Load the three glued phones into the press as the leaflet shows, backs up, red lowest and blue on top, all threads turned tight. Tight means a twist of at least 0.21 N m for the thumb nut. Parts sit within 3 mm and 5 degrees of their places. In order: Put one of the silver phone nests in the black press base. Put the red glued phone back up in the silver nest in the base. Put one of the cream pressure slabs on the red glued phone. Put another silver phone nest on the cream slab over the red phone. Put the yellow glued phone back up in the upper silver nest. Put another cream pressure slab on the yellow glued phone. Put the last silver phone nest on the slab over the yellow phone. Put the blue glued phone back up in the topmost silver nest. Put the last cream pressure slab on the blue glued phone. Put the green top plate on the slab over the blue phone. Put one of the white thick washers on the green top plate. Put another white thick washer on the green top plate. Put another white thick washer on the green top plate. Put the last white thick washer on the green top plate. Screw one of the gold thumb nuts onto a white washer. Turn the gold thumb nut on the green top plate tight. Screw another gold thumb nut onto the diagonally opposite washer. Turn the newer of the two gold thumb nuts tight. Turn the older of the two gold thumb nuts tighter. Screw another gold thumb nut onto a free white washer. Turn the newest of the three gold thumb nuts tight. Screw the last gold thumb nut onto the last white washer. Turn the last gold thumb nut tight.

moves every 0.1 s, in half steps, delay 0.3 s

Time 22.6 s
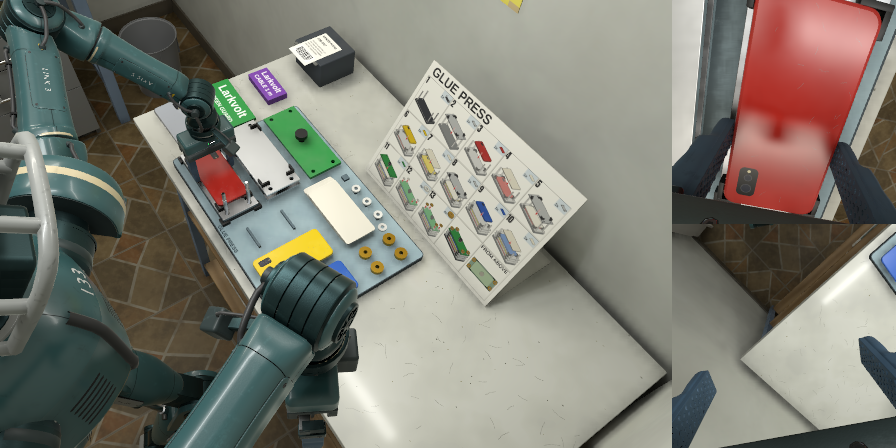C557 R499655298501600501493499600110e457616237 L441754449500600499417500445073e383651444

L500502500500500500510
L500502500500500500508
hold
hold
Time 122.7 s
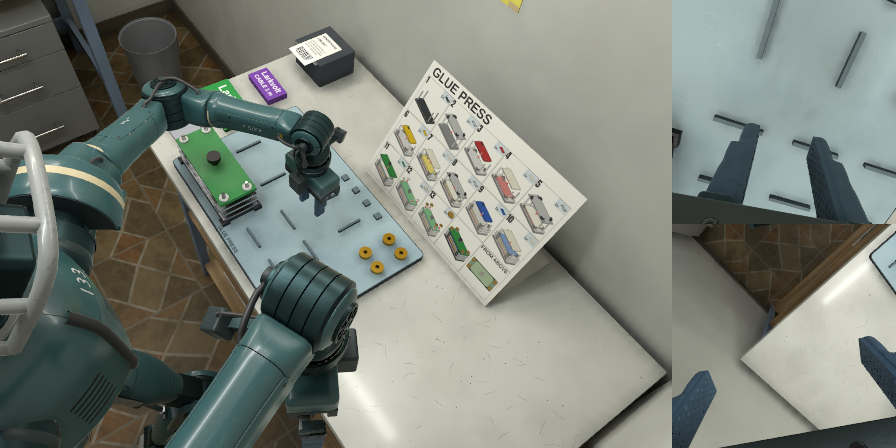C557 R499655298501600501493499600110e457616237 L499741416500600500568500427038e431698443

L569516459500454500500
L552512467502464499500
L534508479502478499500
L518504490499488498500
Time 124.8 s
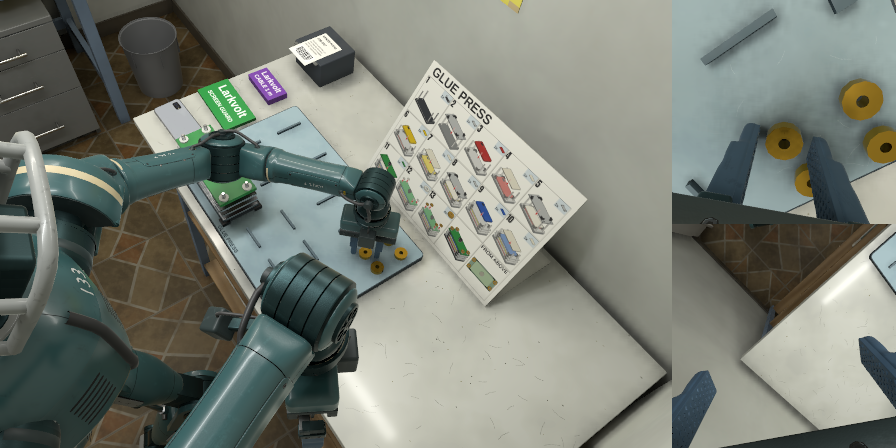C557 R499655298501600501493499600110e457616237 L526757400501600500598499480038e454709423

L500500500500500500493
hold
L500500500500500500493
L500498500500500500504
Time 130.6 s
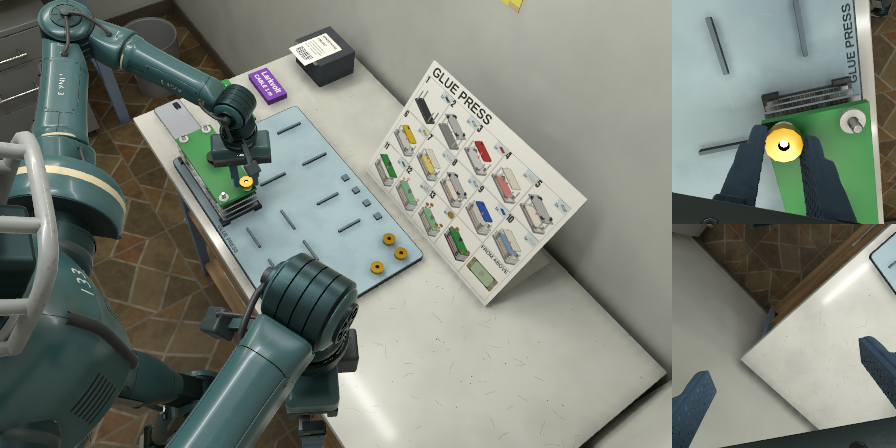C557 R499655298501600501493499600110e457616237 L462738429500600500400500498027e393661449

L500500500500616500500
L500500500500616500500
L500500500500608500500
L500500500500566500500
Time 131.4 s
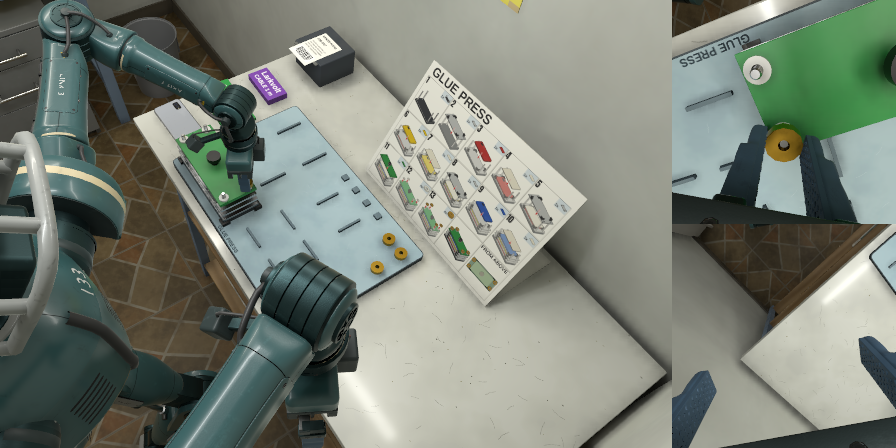C557 R499655298501600501493499600110e457616237 L462738429499600500502500600027e394661449

L500500500500500500508
hold
hold
L500500500500492500500
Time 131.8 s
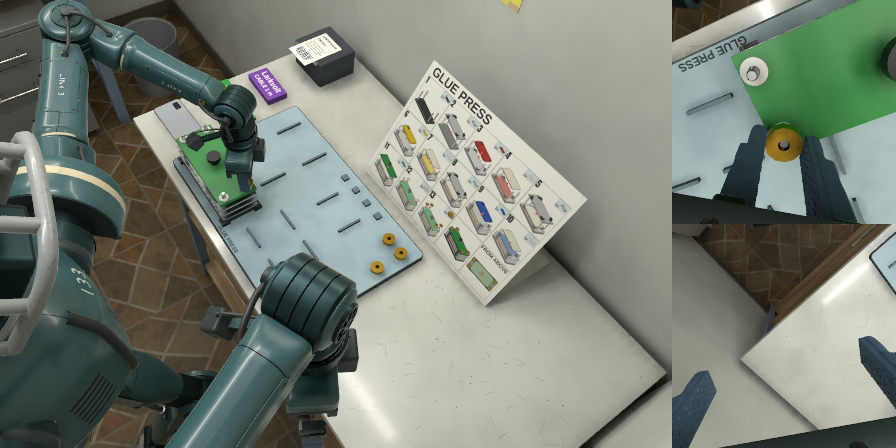C557 R499655298501600501493499600110e457616237 L462738429499600500504500600031e394661449

L500504500500452500500
L500506500500408500500e497508502
L500506500500388500500
L500502500500386500500
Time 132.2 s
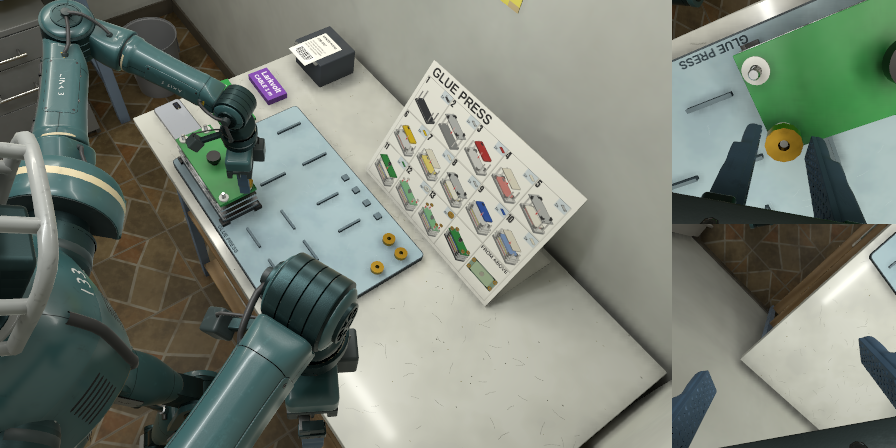C557 R499655298501600501493499600110e457616237 L462738429499600500497500600035e394661449

L500500500500384500500
L500500500500384500500
L500500500500386500500
L500500500500384500500
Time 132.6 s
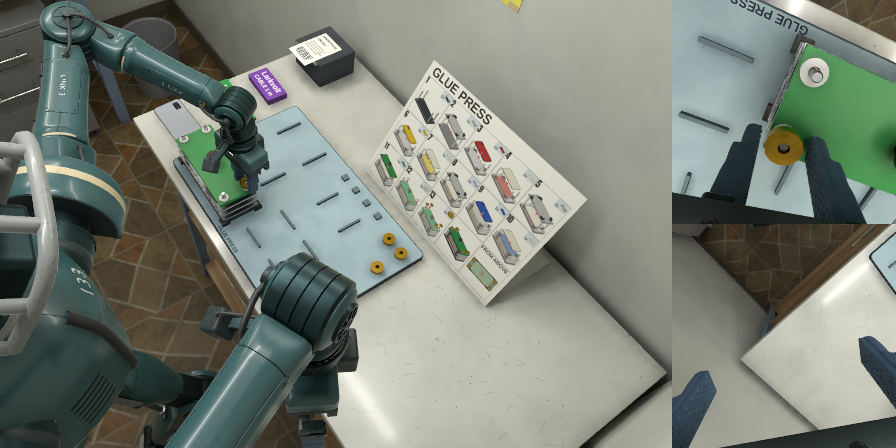C557 R499655298501600501493499600110e457616237 L462739429499600500424500565035e394662449

L500500500500382500500
L500500500500384500500
L500500500500386500500
L500500500500384500500
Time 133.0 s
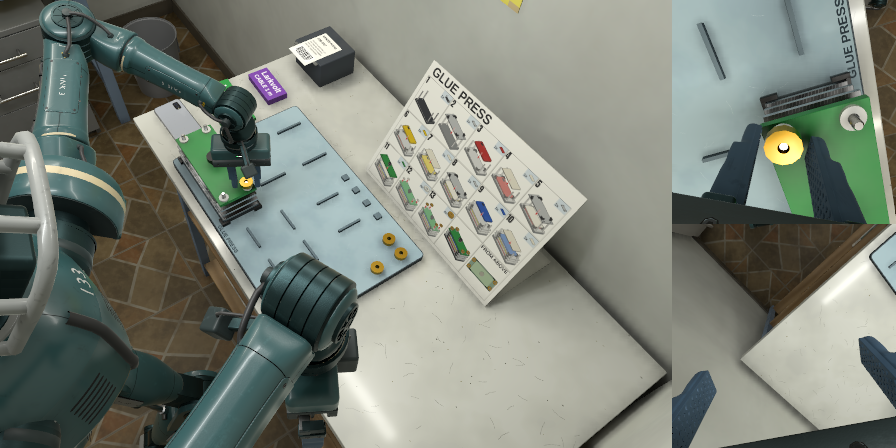C557 R499655298501600501493499600110e457616237 L462739429500600500402499483035e394661449

L500500500500386500500
L500500500500384500500
L500500500500384500500e498504501
L500500500500384500500
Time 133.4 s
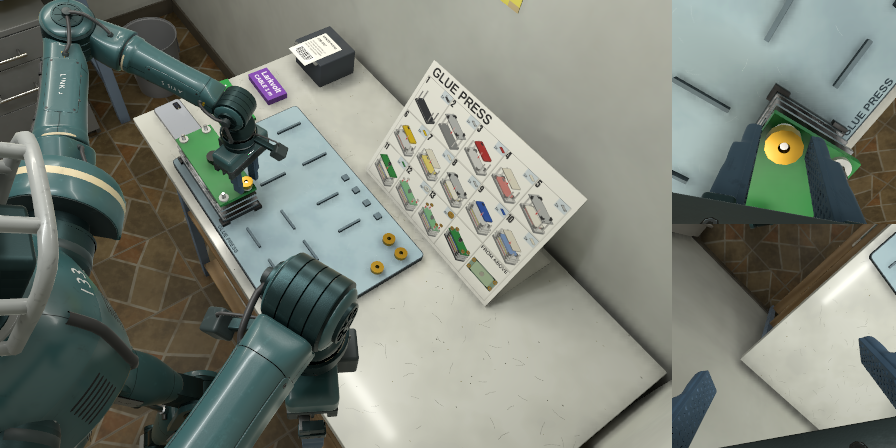C557 R499655298501600501493499600110e457616237 L462739429500600500450499414035e394660449

L500500500500386500500
L500500500500384500500
L500500500500384500500
L500500500500384500500
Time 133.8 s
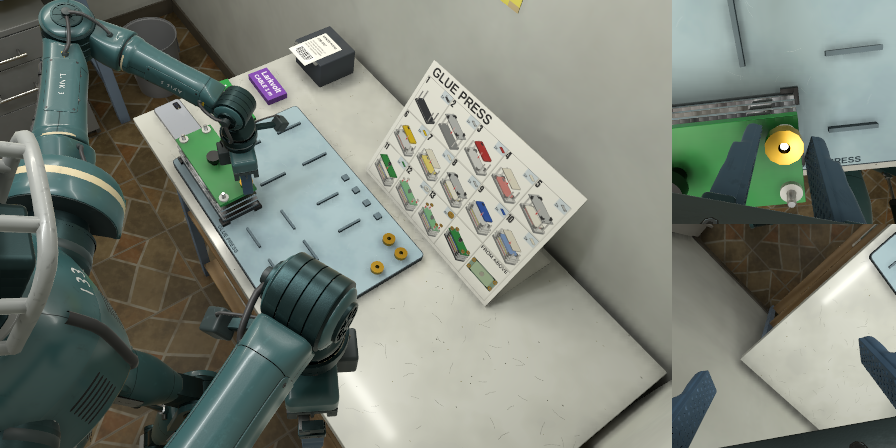C557 R499655298501600501493499600110e457616237 L462739429500600500534500406035e394661449

L500500500500384500500
L500500500500384500500
L500500500500384500500
L500500500498386501500
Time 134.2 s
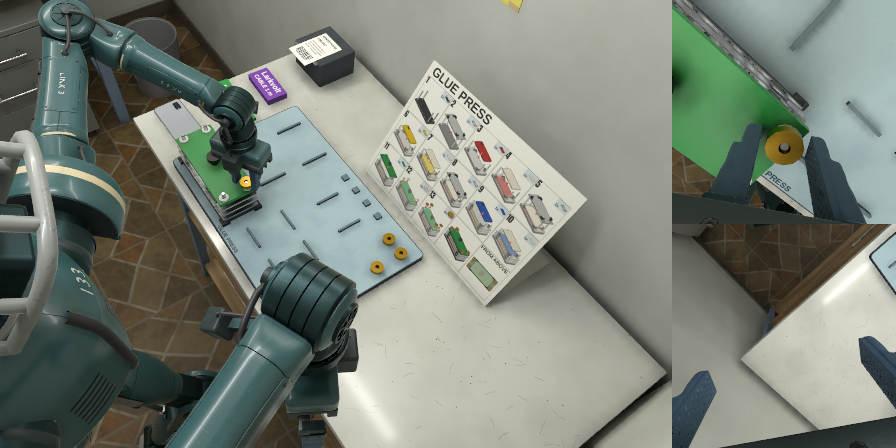C557 R499655298501600501493499600110e457616237 L462739429500600500594500466035e394660449

L500500500498384501500e498506501
L500500500500392500500
L500500500500434500500
L500500500500476500493
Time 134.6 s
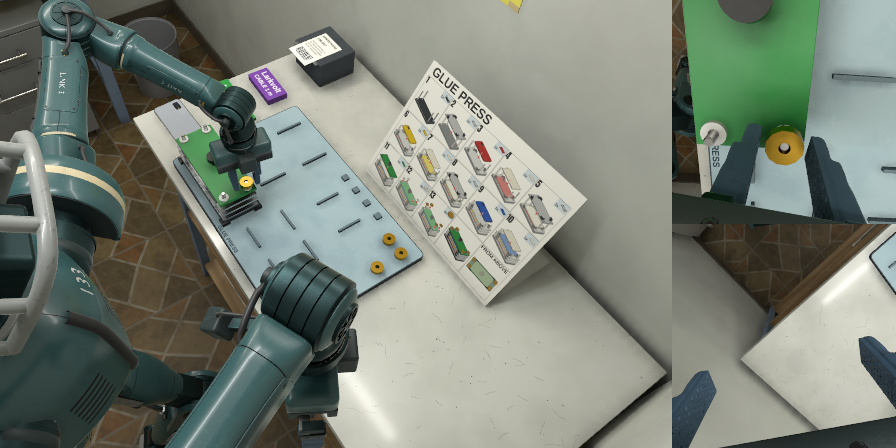C557 R499655298501600501493499600110e457616237 L462739429500600500586500551035e394659449

L500500500
L500500500500500500493
L500500500500500500493
hold
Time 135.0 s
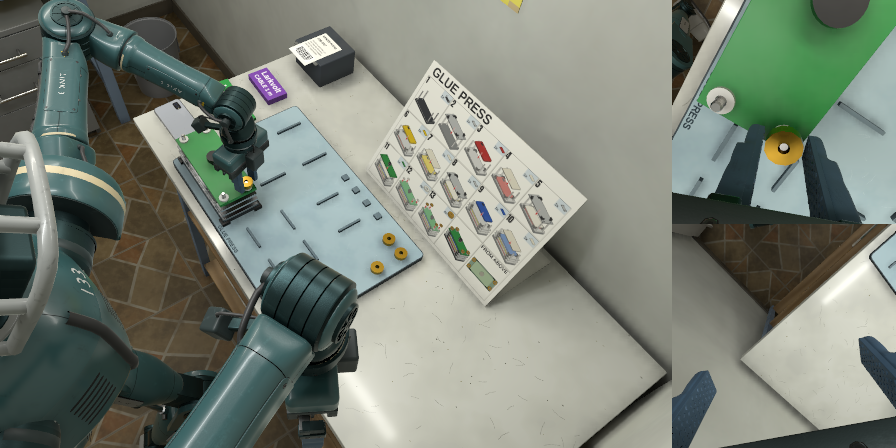C557 R499655298501600501493499600110e457616237 L462739429500600500559500581028e394660449

L500500500500500500493
L500500500500508500504
L500500500500550500500
L500500500500594500500
L500500500500612500500
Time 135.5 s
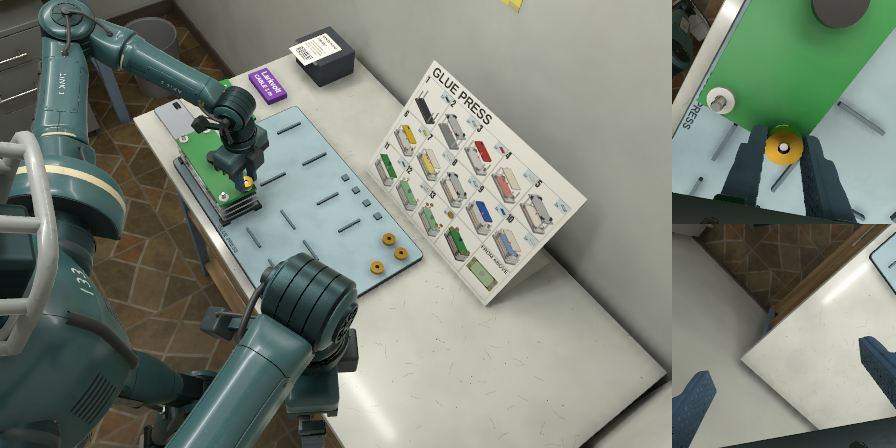C557 R499655298501600501493499600110e457616237 L462739429500600500559500580026e394660449

L500500500500618500500
L500500500500618500500
L500500500500618500500
L500500500500618500500
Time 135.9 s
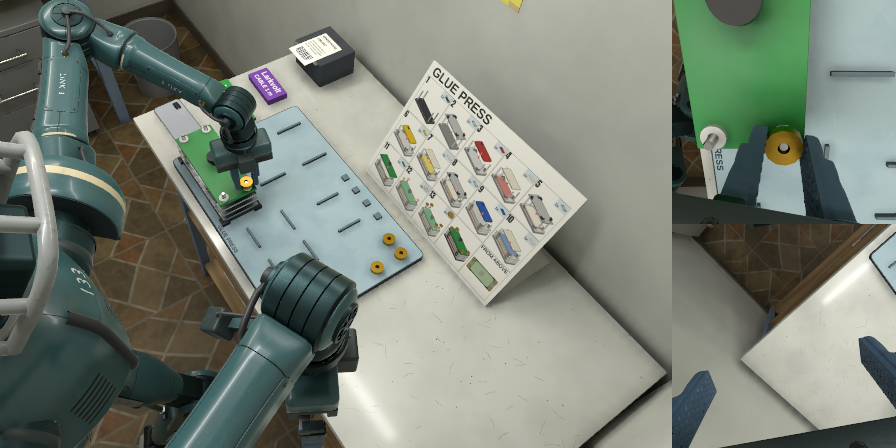C557 R499655298501600501493499600110e457616237 L462739429500600500597500525026e394660449

L499500498500618500500
L499500498500618500500
L499500498500616500500
L500500500500616500500
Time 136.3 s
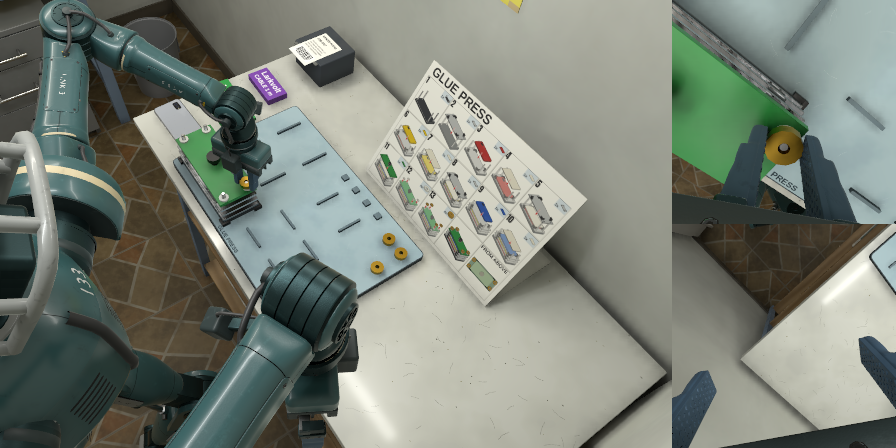C557 R499655298501600501493499600110e457616237 L462739429500600500580500440026e394660449

L500500500500618500500
L498500501500618500500
L498500501500618500500e496504501
L498500501500618500500
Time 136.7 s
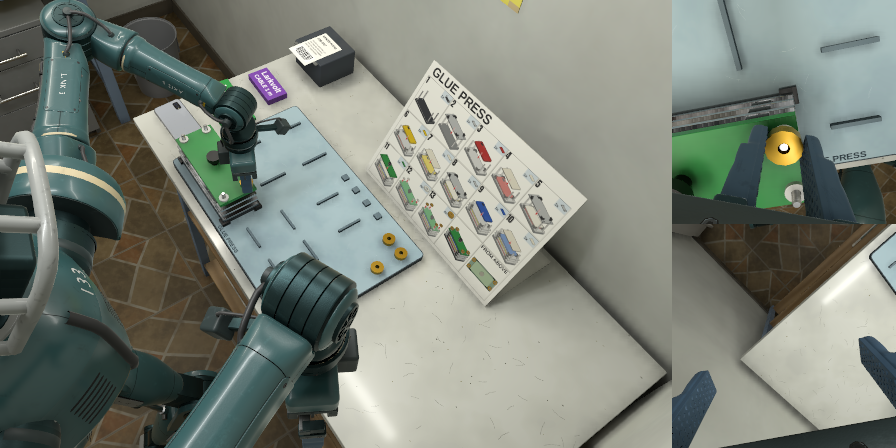C557 R499655298501600501493499600110e457616237 L462739429499600500505500400026e394660449

L500500500500618500500
L500500500500616500500
L498500501500616500500
L498500501500616500500
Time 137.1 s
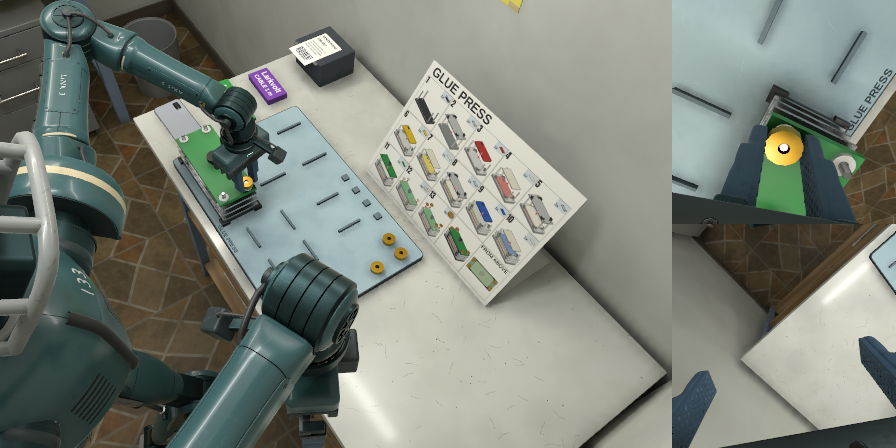C557 R499655298501600501493499600110e457616237 L462739429499600500425500434026e394661449

L498500501500614500500
L500500500500618500500
L500500500500616500500
L500500500500616500500
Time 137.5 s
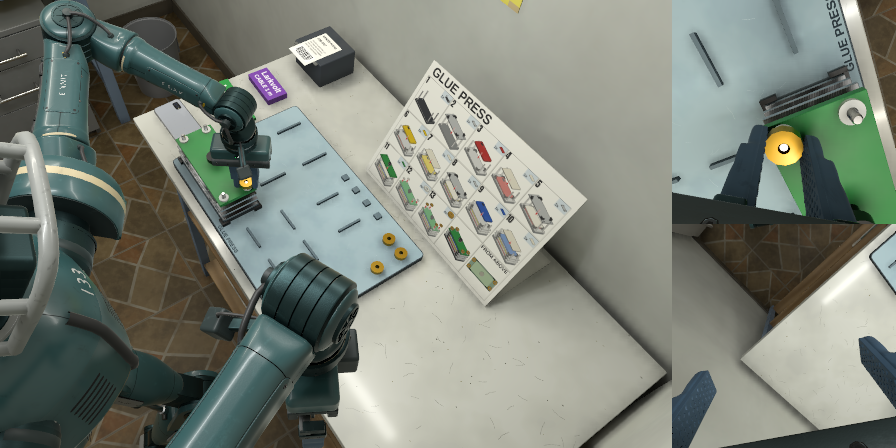C557 R499655298501600501493499600110e457616237 L462739429500600500401500516026e394661449

L500500500500618500500
L500500500500616500500
L500500500500608500500
L500500500500570500500
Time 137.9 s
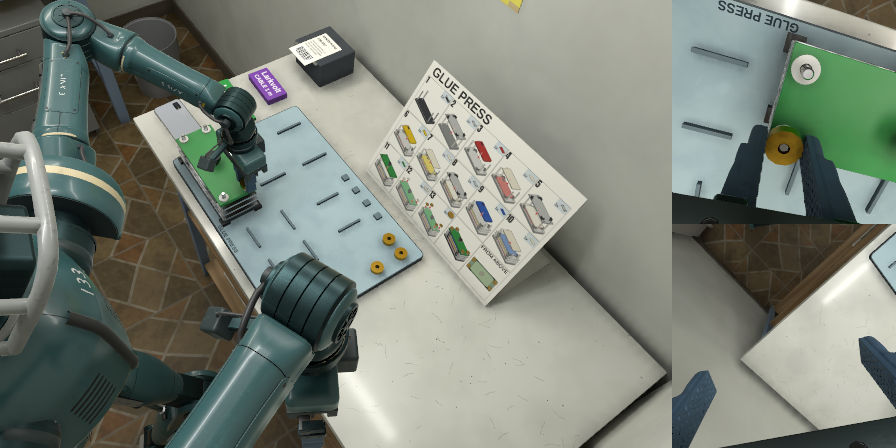C557 R499655298501600501493499600110e457616237 L462739429500600500450500587026e394661449

hold
hold
L500500500500500500500
hold
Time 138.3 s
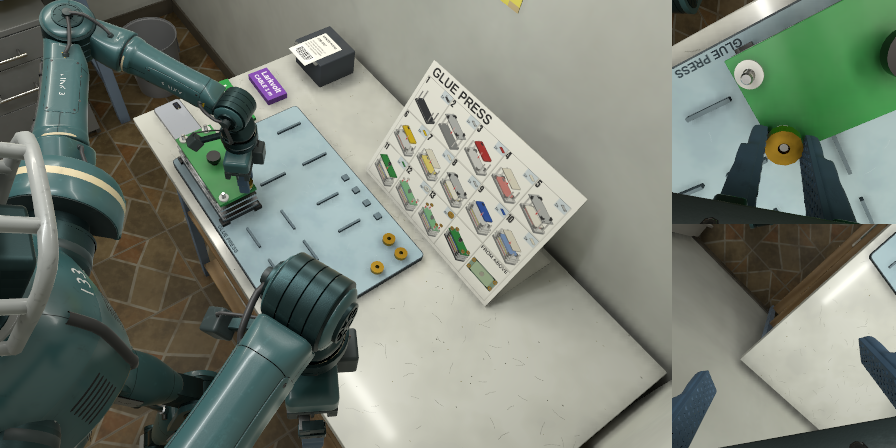C557 R499655298501600501493499600110e457616237 L462739429500600500511500599026e394661449

L500500500500500500510
L500500500500500500509
hold
hold
L500500500500492500500
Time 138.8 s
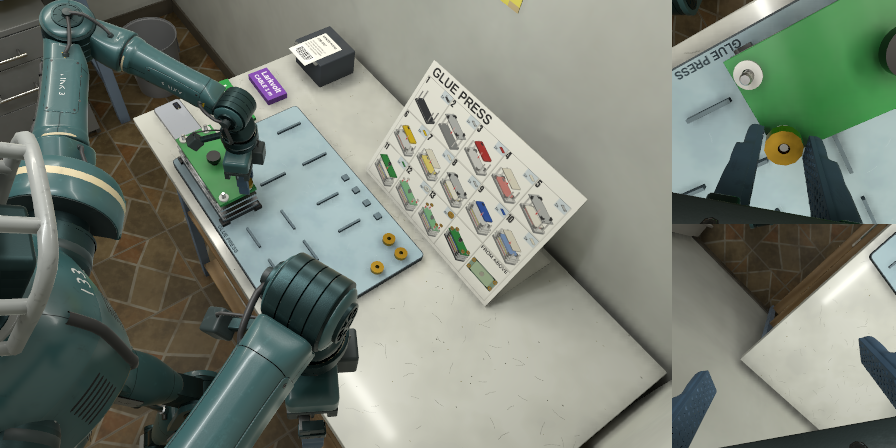C557 R499655298501600501493499600110e457616237 L462739429500600500511500599035e394661449

L500500500500450500500e498506501
L500500500500406500500
L500500500500388500500
L500500500500384500500
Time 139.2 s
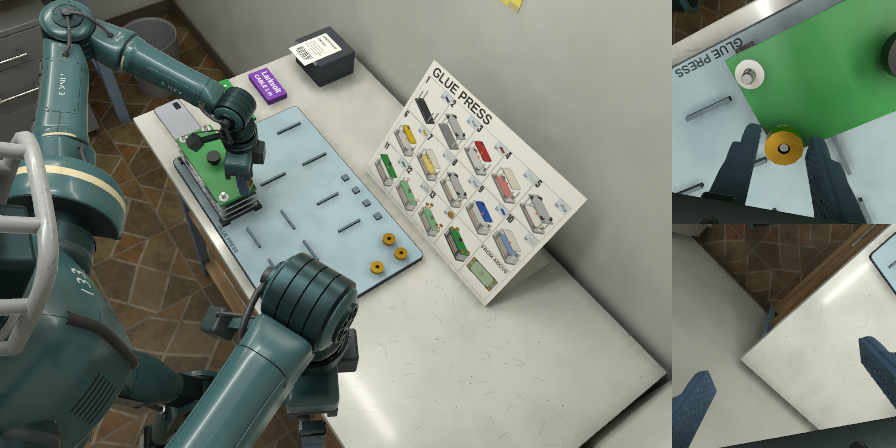C557 R499655298501600501493499600110e457616237 L462739429500600500503500600035e394661449

L500500500500384500500
L500500500500382500500
L500500500500384500500
L500500500500384500500
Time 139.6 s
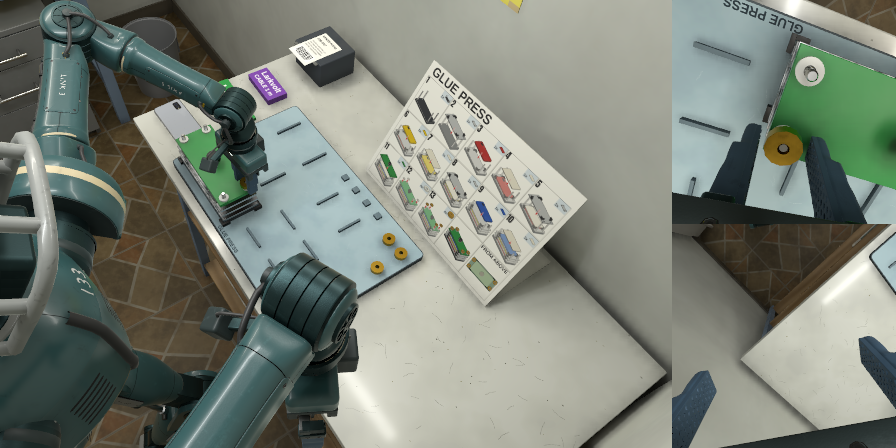C557 R499655298501600501493499600110e457616237 L462739429500600500428500569035e394661449

L500500500500384500500
L500500500500382500500e500502500
L500500500500384500500
L500500500500382500500
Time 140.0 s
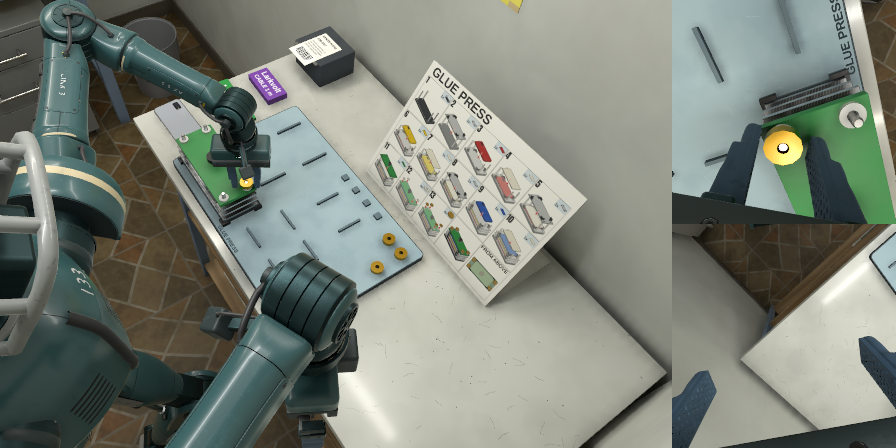C557 R499655298501600501493499600110e457616237 L462739429499600500401499487035e394661449

L500500500500382500500
L500498500502384499500
L500500500502384499500
L500500500500384500500e498504501
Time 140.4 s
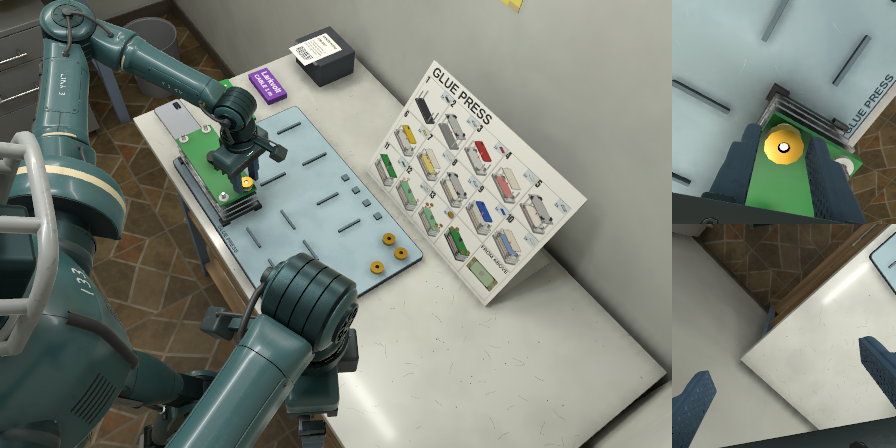C557 R499655298501600501493499600110e457616237 L462739429499600500447499415035e394661449

L500500500500384500500
L500500500500384500500
L500500500500384500500
L500500500500384500500
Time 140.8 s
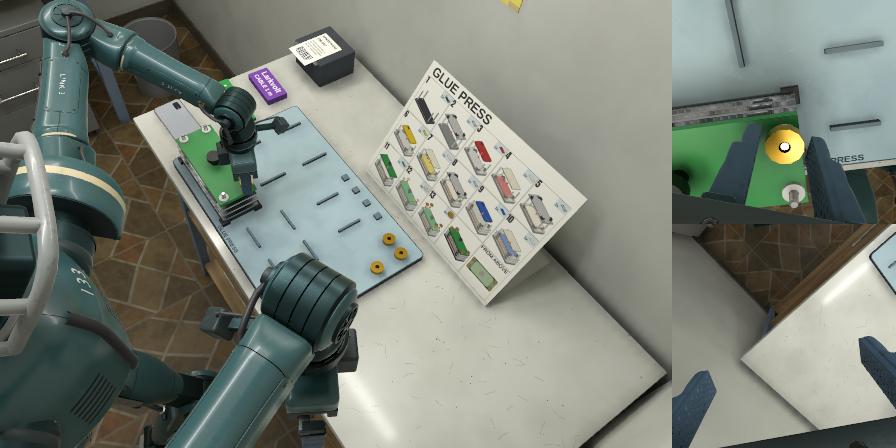C557 R499655298501600501493499600110e457616237 L462739429500600500532500405035e394661449

L500500500500382500500
L500500500500382500500
L500500500500384500500
L500500500500384500500
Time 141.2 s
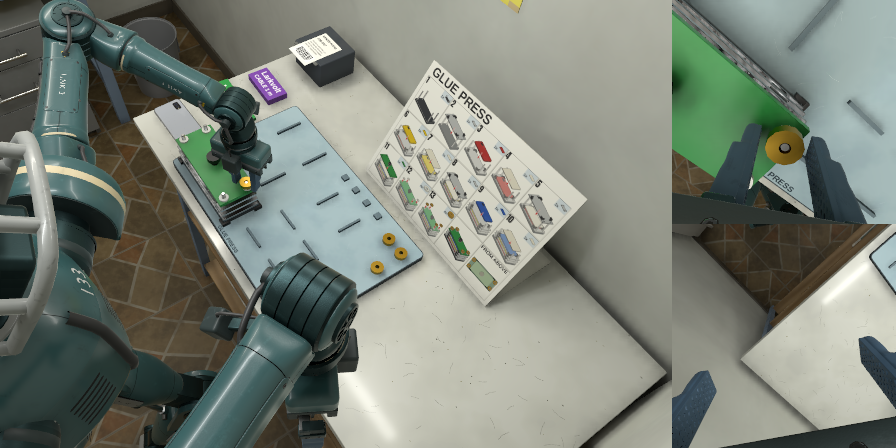C557 R499655298501600501493499600110e457616237 L462739429500600500594500465035e394660449

L500500500500384500500e498504501
L500500500500390500500
L500500500500432500500
L500500500500478500493
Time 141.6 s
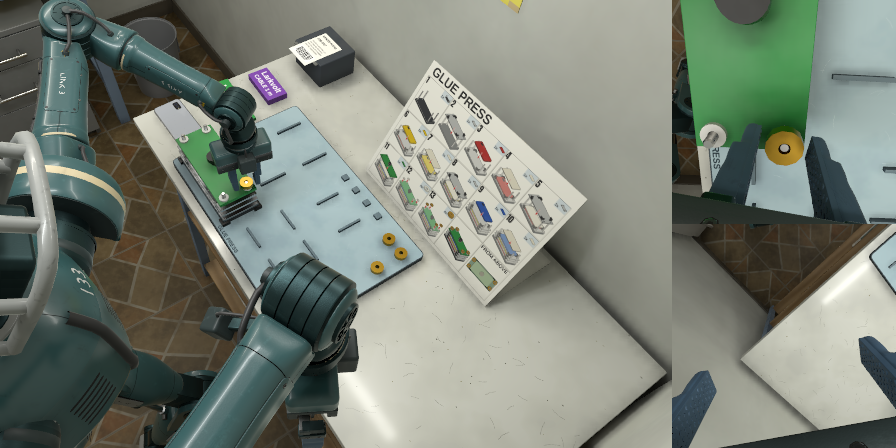C557 R499655298501600501493499600110e457616237 L462739429500600500587500550035e394660449

hold
L500500500500500500493
L500500500500500500493
hold
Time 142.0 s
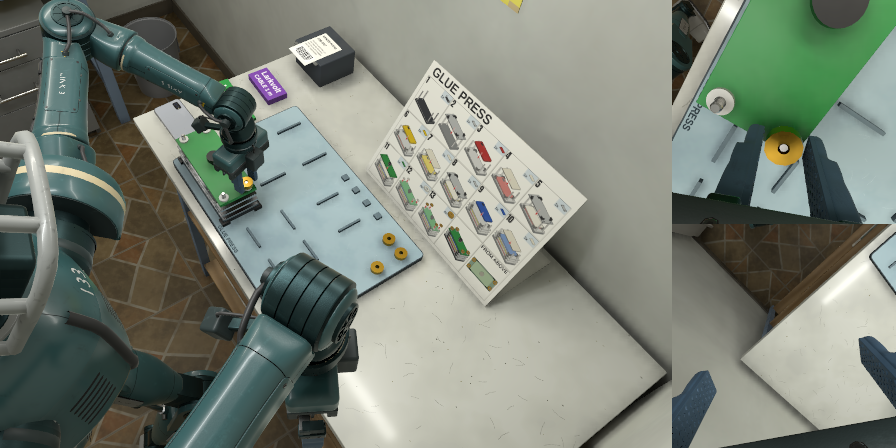C557 R499655298501600501493499600110e457616237 L462739429500600500559500581028e394660449

L500500500500500500493
L500500500500508500500
L500500500500550500500
L500500500500594500500
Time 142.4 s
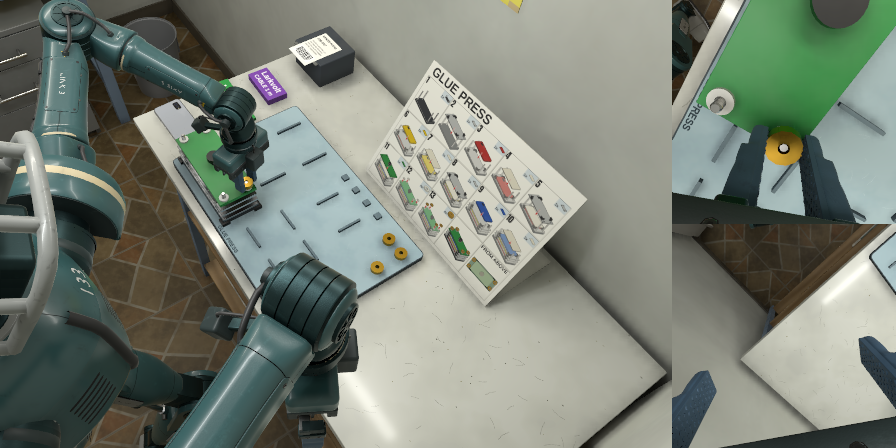C557 R499655298501600501493499600110e457616237 L462739429500600500559500581025e394660449

L500500500500612500500
L500500500500616500500
L499500498500614500500
L499500498500616500500
